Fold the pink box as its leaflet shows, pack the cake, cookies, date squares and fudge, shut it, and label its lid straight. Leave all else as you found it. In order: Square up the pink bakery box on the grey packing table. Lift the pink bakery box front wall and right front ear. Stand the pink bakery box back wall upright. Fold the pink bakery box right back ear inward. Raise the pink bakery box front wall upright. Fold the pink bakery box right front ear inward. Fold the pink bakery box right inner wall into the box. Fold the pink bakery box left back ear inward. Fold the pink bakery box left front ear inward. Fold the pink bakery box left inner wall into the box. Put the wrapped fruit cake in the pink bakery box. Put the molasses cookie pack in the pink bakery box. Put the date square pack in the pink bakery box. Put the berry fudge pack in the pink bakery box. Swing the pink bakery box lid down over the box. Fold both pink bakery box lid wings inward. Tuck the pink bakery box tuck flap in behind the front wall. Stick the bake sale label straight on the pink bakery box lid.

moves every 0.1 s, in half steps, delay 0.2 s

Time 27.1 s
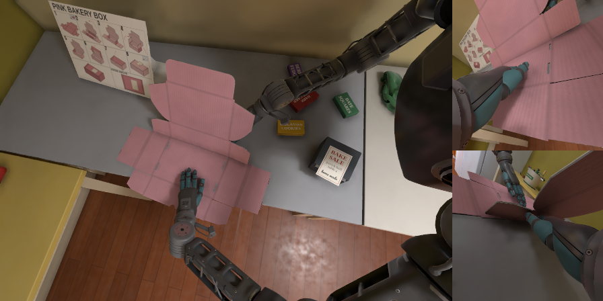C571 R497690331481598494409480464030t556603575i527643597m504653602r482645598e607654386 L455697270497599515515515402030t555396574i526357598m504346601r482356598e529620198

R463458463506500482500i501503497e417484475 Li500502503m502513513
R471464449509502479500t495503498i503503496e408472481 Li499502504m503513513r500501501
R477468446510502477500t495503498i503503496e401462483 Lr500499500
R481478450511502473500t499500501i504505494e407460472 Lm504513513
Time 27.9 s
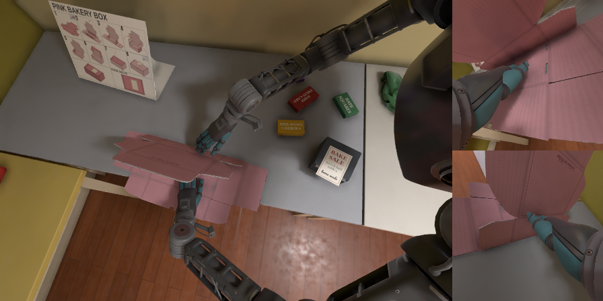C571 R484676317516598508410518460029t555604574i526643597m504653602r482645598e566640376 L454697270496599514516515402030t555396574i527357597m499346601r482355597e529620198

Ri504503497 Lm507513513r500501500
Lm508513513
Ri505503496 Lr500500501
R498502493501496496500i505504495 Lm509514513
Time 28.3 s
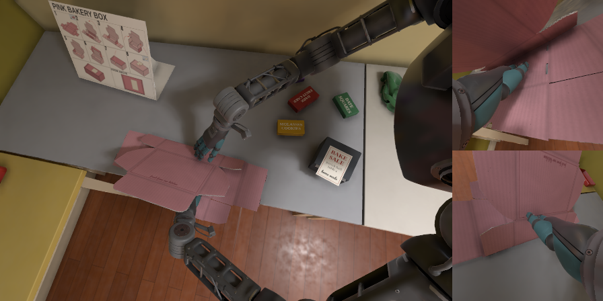C571 R483675314525596511412527462029t555604574i526643597m504653602r482645598e562638373 L454697270496599514517515402030t555396574i526357597m499346601r482355597e529620198

R486506489506492487500e461466485 Lm510514513
R482508488508492481500i505504495e448452482
R485514490509494482500i505505493e460458483 Li500499500m511513513r500500499
R497522495507496488500e474474485 Lm511513512
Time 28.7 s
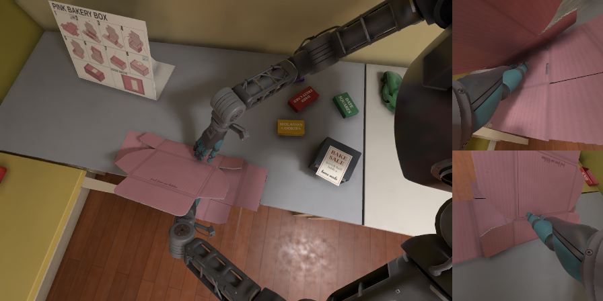C571 R482675314528595513414531460029t555604574i527642599m504653602r482645598e559635372 L454697270496599514517515403030t555396574i526357597m500347602r482355598e529619198

R506528499505498491500i501507491e488488496 Lm512513512r500500499
R513536503i501508490e493494499 Li500500499m512513512
R515540504i500507491e494496498 Li500499498m512513512
R516542502i499507491e492494494 Li500500499m512512511
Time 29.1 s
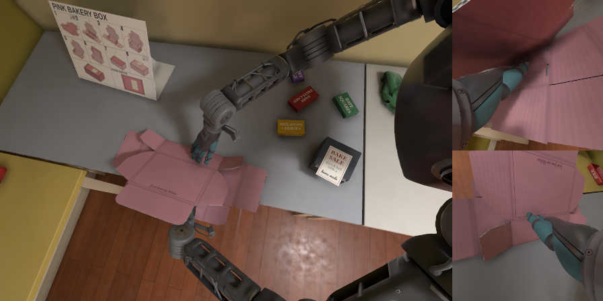C571 R480675313532594516417535458028t555604574i530640600m504654602r482645598e554629372 L453697270496599515518515403030t555396574i526356597m502347603r482355597e529619198

R518544504e489490491
R515544504i498505494e487488484 Li500501501m512513511
R512538501i497503495m502497504
Rm502495505 Lm512512511
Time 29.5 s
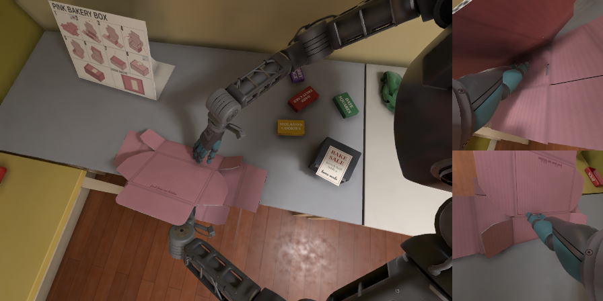C571 R482678314528595513415531457033t555604574i530647592m503657598r482645598e556630378 L453697270496599515518515403030t555396574i526356596m503347602r482355597e529619198

Ri495500499m502494507
Ri495499502m502493508 Lm512512512
Ri494499502m503492509
R504526498i494497504m503492509
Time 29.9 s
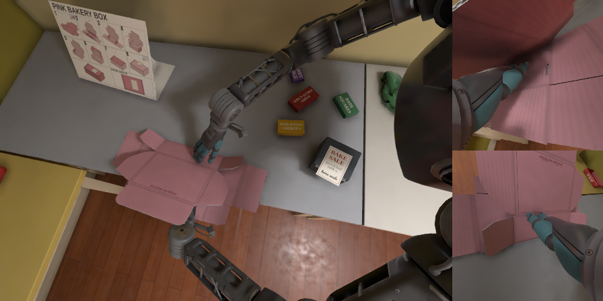C571 R482678315527595513415530456033t555604574i530647590m503657597r482645598e556631379 L454697270496599515518515403030t555396574i526357596m505346601r482355597e529619198

R499514494511502483500i494498503m504494507 Lm510512511
R495504493510502487500i493498504m504494507 Lm509513512
R493494492509502489500i493498503m505494507
R495490496502502497500i497500500 Lm508511511
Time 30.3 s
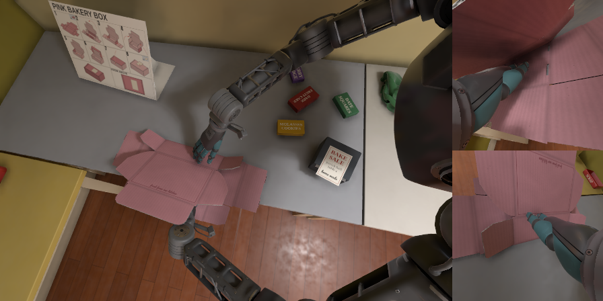C571 R481677314526596513415529456029t555604574i529644596m502653602r482645598e556630378 L453697270496599514518515403030t555396574i526357596m506346602r482355597e529619198

R505494509495500509500i503499500m504499501 Lm508511511
R513500516493498512500i504500500m504503497 Lm507511510
Rm502504496 Lm506513512
R504504501500498500500m501503498 Lm505513512
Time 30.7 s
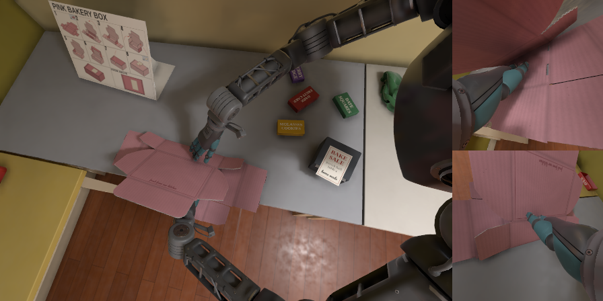C571 R479675314522597511413525457026t555604574i523644596m506647609r482645598e556630380 L454697270497599514518514403030t555396574i526357596m507345601r482355597e529619198

Ri501500500m500502498 Lm504514512
Rm500501499
R504504495503500492500m499501499 Lm503514513
R502506484509502479500m499502498 Lm502515513
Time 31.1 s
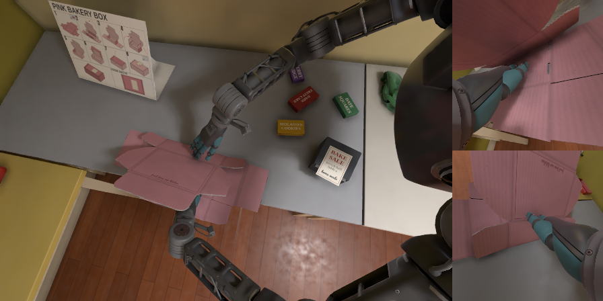C571 R480675316519598510413522456028t555604574i526643597m507650606r482645598e558632382 L454697270497599514517514403030t555396574i526357596m509346601r482355597e529619198

R503508477513502474500m499501498 Lm502513513
R506514482512500479500m499499500 Lm501513513
R511522493508500483500m501501499
R516532500m503501499 Lm500514514
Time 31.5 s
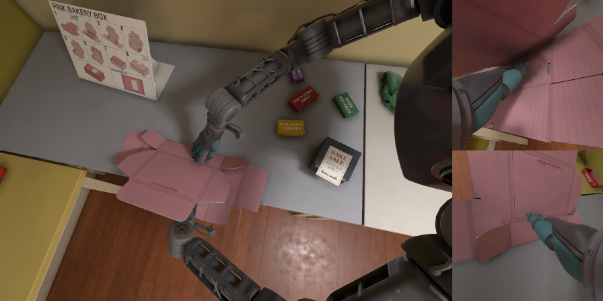C571 R480675313529594514415533459029t555604574i527643596m504653603r482645598e554628376 L454697270497599514517514402030t555396574i526357596m508347601r482355597e529619198

R519538505m504500500 Lm500514513
R521542506m505500500 Lm499514514
R521544506i502497504m505497503
R522546507i501494508m506496504
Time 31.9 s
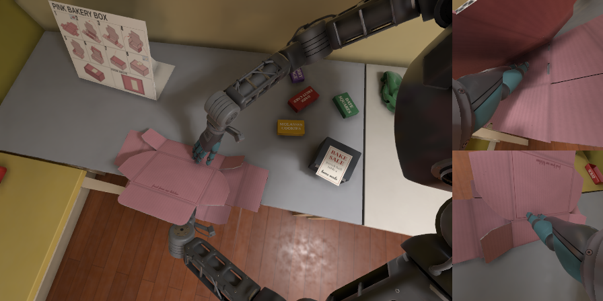C571 R482676313530594514415533459033t555604574i526647592m502657597r482645598e555630377 L454697270497599514516515402030t555396574i526357596m507347602r482355597e529619198

R519544508i502492510m506495506 Lm499514513
R518540506m506491511
Ri501491513m506489514
Ri501489515m505488515 Lm499514513
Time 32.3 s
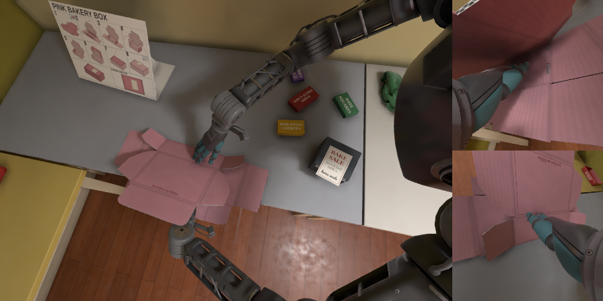C571 R483678314527595513414530459037t555604574i527651587m503661591r482645598e557631378 L454697270496599515516515402030t555396574i526357596m506346602r482355597e529620198

Ri501488515m505487516 Lm498514513
R514530501i501488514m505486518
R510520500512496479500i501488514m505485518
R506512499509496482500i501488514m505485517
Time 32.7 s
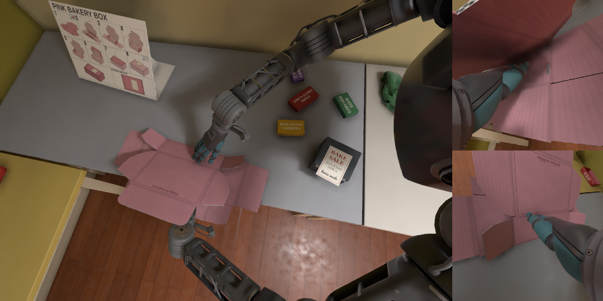C571 R483679314526596512413529459036t555604574i527649590m504660592r482645598e558632379 L454697270496599515515515402030t555396574i526357596m506347602r482355597e529620198

R504506498508496483500i501487514m505488514 Lm498514513
R501498498506496487500i501488511m505488513
R500492497505496491500i501490509m505489510
R502494504501496498500i501492507m504495505
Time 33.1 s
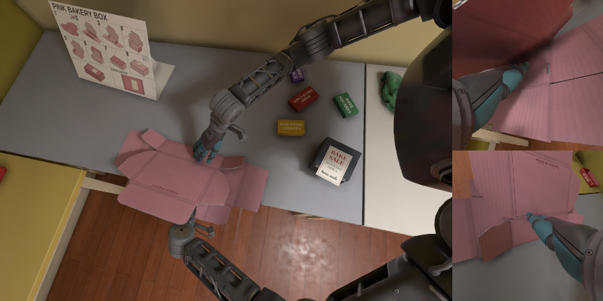C571 R481676314527596513414530459028t555604574i527642599m505652604r482645598e556630378 L454697270497599515515515402030t555396574i526357596m505347602r482355597e529620198

R507498513495496509500i500503497m503496503
R514504518493496512500i499504496
R510504510m501500499
R503502502499498502500i499505496m498505495 Lm500514513
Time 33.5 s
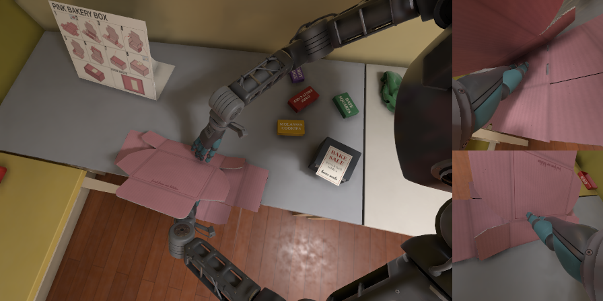C571 R481675315521597511413524457020t555604574i527634606m508645611r482645598e559632382 L455697270497599515515515402030t555396574i526357596m504347602r482355597e529620198

Ri500506495m496508492
Ri500506494m496508492
Ri501506493
Ri501505494
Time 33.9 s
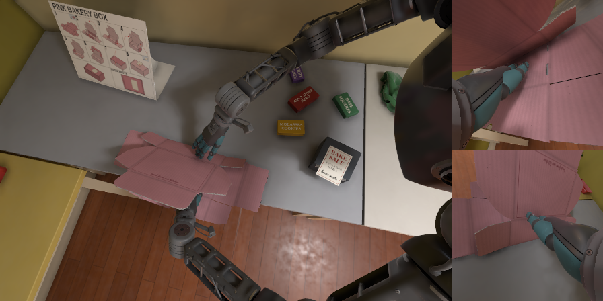C571 R482675316519598510413522456026t555604574i526640600m506650606r482645598e560632383 L455697270497599514515515402030t555396574i526357596m504347602r482355597e529620198

Ri501505494m500501499
R501502498i501504495 Lm500514513
Ri501502498
R503502500
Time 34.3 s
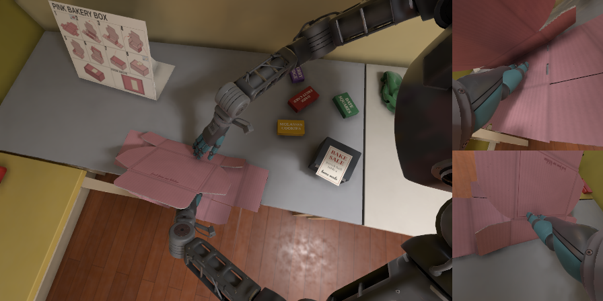C571 R482675316520598510413522456030t555604574i526645595m504653602r482645598e560632383 L455697270497599514515515402030t555396574i526357596m504347602r482355597e529620198

Ri501500500
R501502498501500498500i501498502 Lm501514513
R499504489507500488500
R495506478511502476500i501497503 Lm501514514
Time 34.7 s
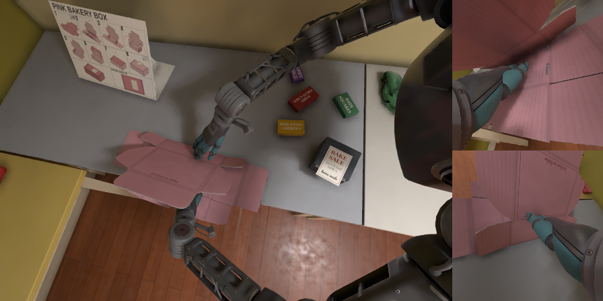C571 R482675316520598510413522456031t555604574i526647592m504654602r482645598e560632383 L455697270497599514515515402030t555396574i526357596m504347602r482355597e529620198

R494508475511502476500
R500514484511500480500i501498503
R509522495i500499501m502500500
R514532501i501499502m503500500 Lm501513513
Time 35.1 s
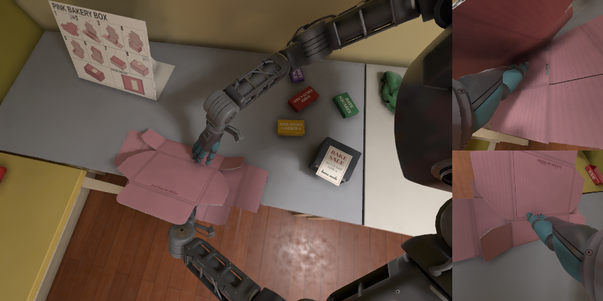C571 R481675312532593516416536459030t555604574i527644595m502653602r482645598e553628374 L454697270496599515516515402030t555396574i526357596m504347602r482355597e529619198

R516538505504498488500m504500500
R518540506m505498502 Lm501513512
R519542508i502495505 Lm501512512
R519544508i502494507m506496505
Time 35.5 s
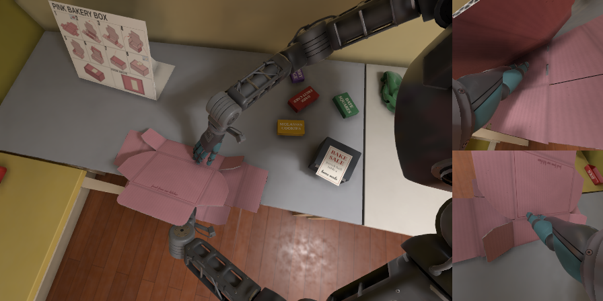C571 R482676312530594514415533459032t555604574i526647593m501656598r482645598e555629375 L454697270496599515516515402030t555396574i526357596m504347602r482355597e529619198

R521548509m506496506 Lm501513512
R523550510i502494508m506495507 Lm501512511
Ri501492511m507494508 Lm501512511
R518540504m507490512 Lm501513512
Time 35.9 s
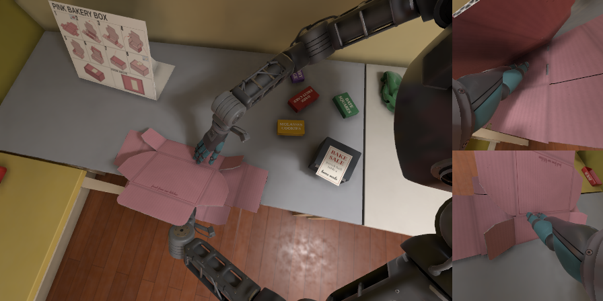C571 R483679314527596513414530459036t555604574i528651586m502660593r482645598e557632378 L454697270496599515516515402030t555396574i526357596m504347602r482355597e529620198

Ri500489515m507489513
Ri500487517m507488515
Ri500486518m508485517
R516536502i500485518m508483519e486498456
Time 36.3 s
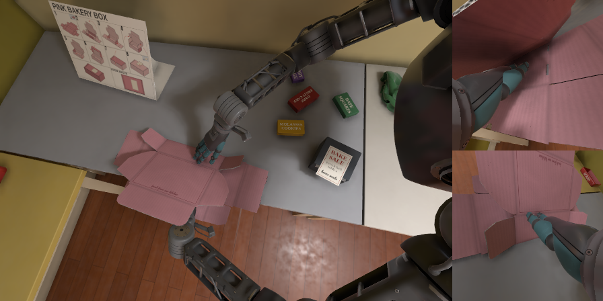C571 R483680314526596512413528459037t555604574i528651586m503661592r482645598e559633379 L454697270496599515516515402030t555396574i526357596m505347602r482355597e529620198

Ri499484519m508483519e498512438
Ri499483518m507482519e507520427
Ri499483517m507482518e508518422
R523540503i499482518m507482519e509514421
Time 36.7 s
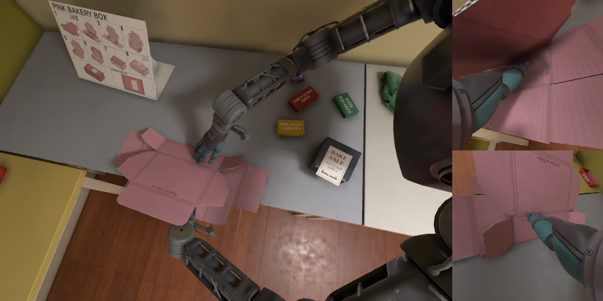C571 R483679314525596512413528459034t555604574i528648591m504658595r482645598e561636376 L454697270496599515516515402030t555396574i526357596m505347602r482355597e529620198

Ri498481517m507481519e508508419
R525542504i498482517e505504423
R526544505i498481517m507481518e498496438 Lm499512512
Ri497482516m507481518e489488463
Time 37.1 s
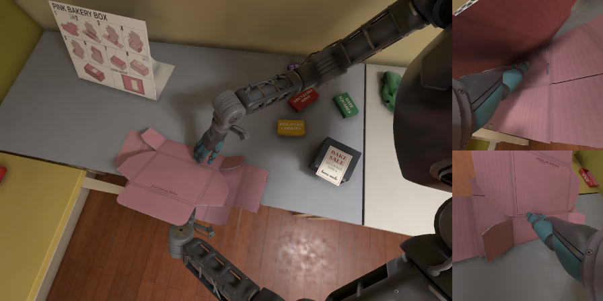C571 R482679313525596511413528459032t555604574i528645594m504656599r482645598e567642364 L454697270496599514516515402030t555396574i526357596m505347602r482355597e529620198

Ri497482517m507480518
R526544505514496473500i499482515
Ri502488510
Ri503489508m506479519
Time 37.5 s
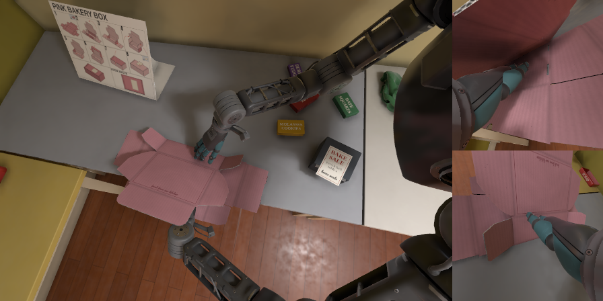C571 R483679314526596512413528460026t555604574i522635605m505655600r482645598e570644357 L454697270496599514515515402030t555396574i526357596m505347602r482355597e529620198

Ri504492506
Ri505500501m505479519
Ri506504498m505479518
Ri507506496m505479518
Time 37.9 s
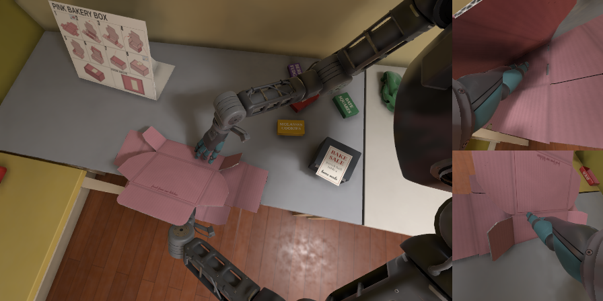C571 R483680314526596513413529460022t555604574i522628610m505654601r482645598e570644357 L454697270496599514516515402030t555396574i526357596m504347602r482355597e529620198

R514526498509494476500i507504496
R502508491507494478500i508508493e457470499
R493492487505494484500m505481515e449464510
R490482490503494490500i506509492m507483513e455464515
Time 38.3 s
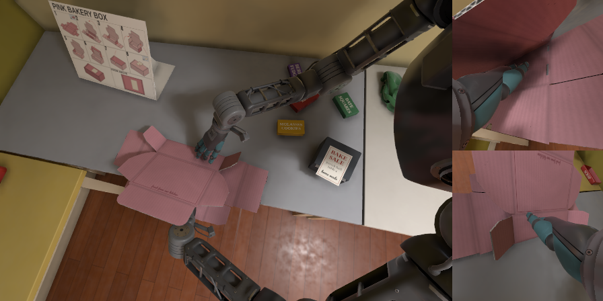C571 R483679314528595514413531460022t555604574i525630609m504651605r482645598e570643357 L454697270496599515516515402030t555396574i526357596m504347602r482355597e529620198

R497486500498496499500i503506494m506492505e477482533
R506494518492496514500i502506494m504501500e513508561
R517506536486496524500i501505494m498512491e542526582
R522514543484496530500m496517486e555524595
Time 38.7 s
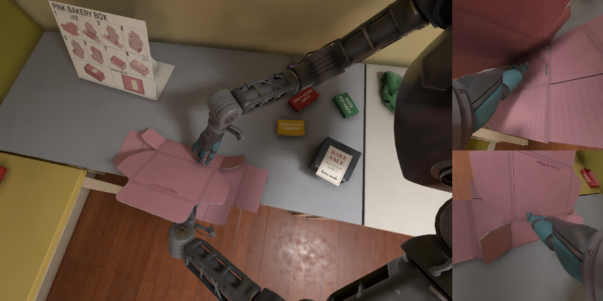C571 R481675313525596513413528459017t555604574i530639601m509634618r482645598e564639362 L454697270496599514516515402030t555396574i526357596m503346601r482355597e529620198

R517514534487496523500i500503497m495514487e545514579 Lm502513513
R509506517494498511500i499502498m497509491e521504537
Ri498501499e504500508
Ri497499501
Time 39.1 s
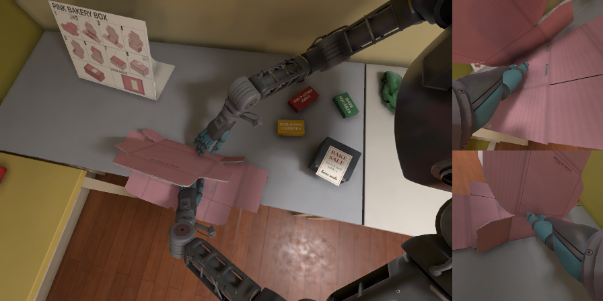C571 R483677320506600503411507455029t555604574i530645595m505652604r482645598e574644381 L454697270497599514516515402030t555396574i526357596m503346602r482355597e529619198

Ri497497503 Lm502513513
Ri498502497 Lm503513513
hold
R505506504500500500500i500504494 Lm503513512
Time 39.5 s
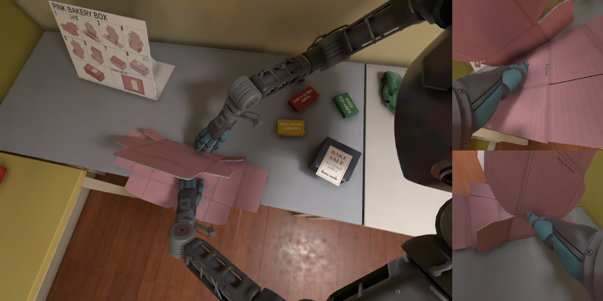C571 R483677320506600503411507455028t555604574i527641600m505653602r482645598e574644381 L454697270497599514516515402030t555396574i526357596m504346601r482355597e529619198

R508512516495500509500e519504528
R512516530490500515500i500503495e538508545
R516518535492498514500i500502497 Lm502514513
R513514528494498511500
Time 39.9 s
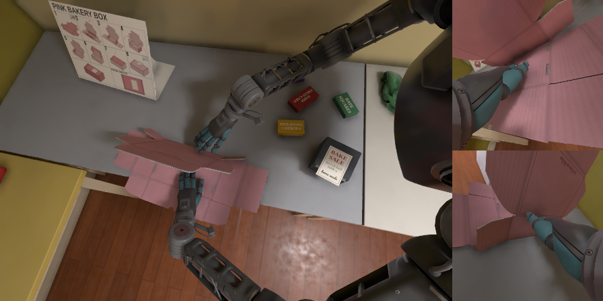C571 R484679324499600500411499455029t555604574i527643598m505653602r482645598e578645387 L454697270497599514516515402030t555396574i526357596m504346601r482355597e529620198

R514516524494500511500
R518520522495500509500
R522520520495500509500i501502497
R520518516495500509500
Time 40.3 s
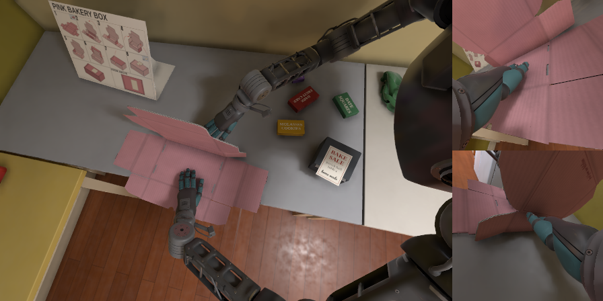C571 R486681329492600496412491454029t555604574i526642599m505653602r482645598e584646391 L454697270497599514516515402030t555396574i526357596m504347602r482355597e529620198

R514514511
hold
hold
hold
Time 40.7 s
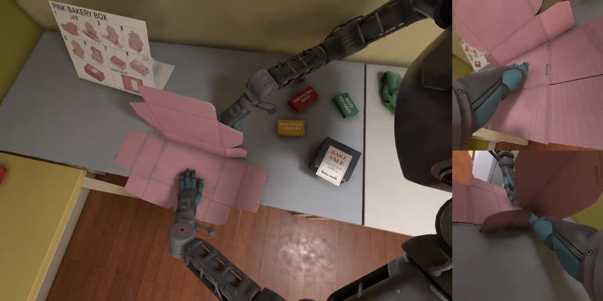C571 R489684331487599494412485454028t555604574i527642599m505653602r482645598e592647395 L454697270497599514516515402030t555396574i526357596m504347602r482355597e529620198

R487486484503500492500
R472472470508500483500
R471468456511502480500i500501498
R480474451512502479500i500502497
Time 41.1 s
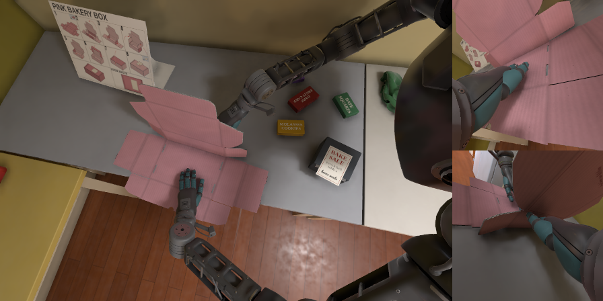C571 R487683330491599495412490454028t555604574i526641600m505653602r482645598e589647394 L454697270497599514516515402030t555396574i526357596m504347602r482355597e529620198

R486480453513502474500i501503496
R487484459514500473500i502504494 Lm503514513
R487488462515500471500i502504493
R487492464514502473500i502504493
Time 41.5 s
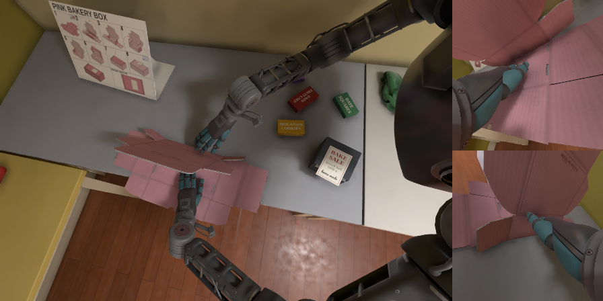C571 R483677320509600504411510456028t555604574i525640601m505653602r482645598e573643383 L454697270496599514516515402030t555396574i526357596m504347602r482355597e529620198

R493496477509500482500i502504493
Ri502503493 Lm502513514
hold
Ri502502494
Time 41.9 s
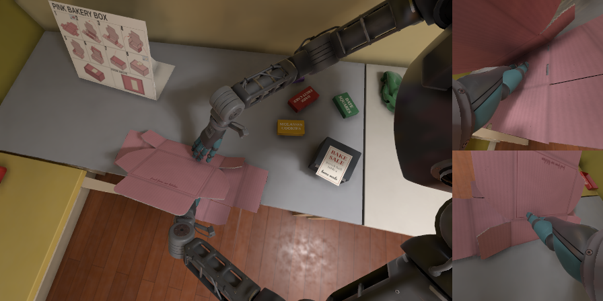C571 R481675314525596512414528457029t555604574i526643598m505653602r482645598e561637372 L454697270496599514516515402030t555396574i526357596m505347602r482355597e529620198

Ri501500497 Lm502518516
Ri501501498 Lm502514513
Ri500500501 Lm502518515
R503502502i499499504 Lm502514513
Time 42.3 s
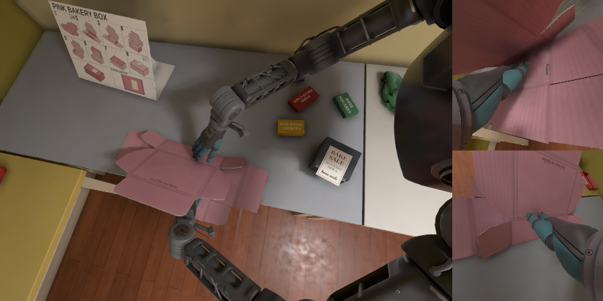C571 R481675314525596512414528457030t555604574i528644592m505653602r482645598e561637372 L454697270496599515516515402030t555396574i526357596m505347603r482355597e529620198

Ri499499504 Lm502513512
hold
Ri499499502 Lm502513512
Ri500499502 Lm502513512
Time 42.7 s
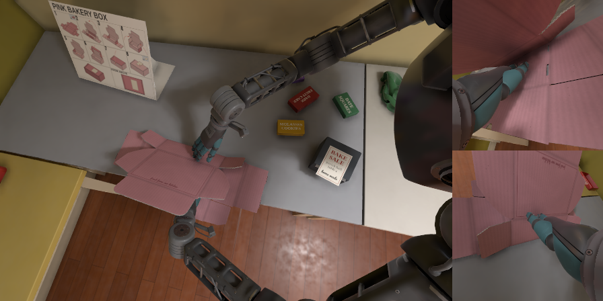C571 R481675315524596512414527457030t555604574i527645595m505653602r482645598e561637373 L454697270496599515516515402030t555396574i526357596m505347602r482355597e529620198

R501504493503500492500i500498503e483486492
R496506482511502480500i500498503e457462477
R496508482512502479500e454458474
R503516492507500485500i500499500e476476489
R513528500i501501499e493492502
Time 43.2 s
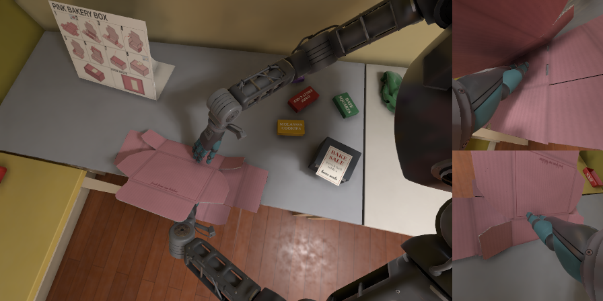C571 R481675313531594515416534459029t555604574i527643597m504654601r482645598e557633371 L454697270496599514516515402030t555396574i526357596m504346602r482355597e529620198

R516534505e497496508
R518538506i501500500m503499501e498498503
R517540508m504498503
R519542508i501497503 Lm501513512
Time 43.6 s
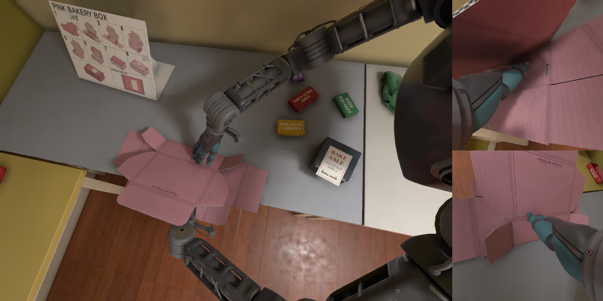C571 R481676312531594516415535460031t555604574i526645596m502655599r482645598e555631373 L454697270496599515516515402030t555396574i526357596m505347602r482355597e529620198

R519544508m505496505
R521546509i501496505m506493508
R523548510m506492510
R522546507i500493509m506489514
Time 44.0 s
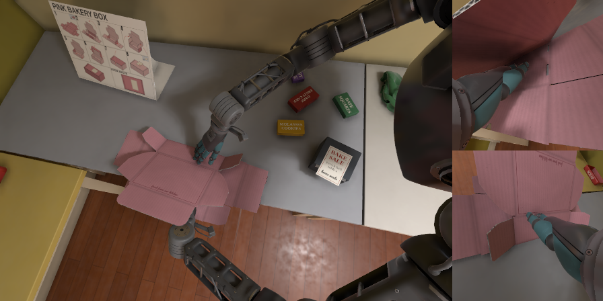C571 R483679313528595513414531459035t555604574i527649589m502659595r482645598e558633376 L454697270496599515516515402030t555396574i526357596m505347602r482355597e529620198

Ri500491512 Lm501513513
R516538505513498474500i499490514
Ri499488516m506487517
Ri498487517m506486518 Lm501513513
